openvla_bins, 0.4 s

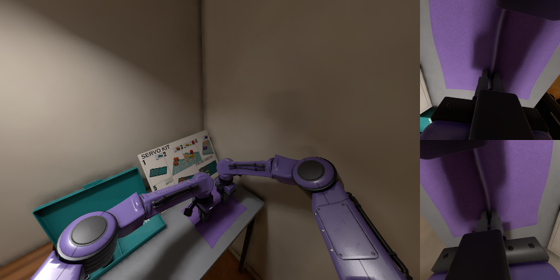R 75 305 727, 0 88 47, -68 -35 64, 10. L -29 350 644, 0 88 48, 68 35 -64, 13. Base. Camera 1426, 0 -88 -47

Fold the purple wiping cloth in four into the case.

128 128 128 126 128 128 6 128 128 128 128 127 129 19 128 128 128
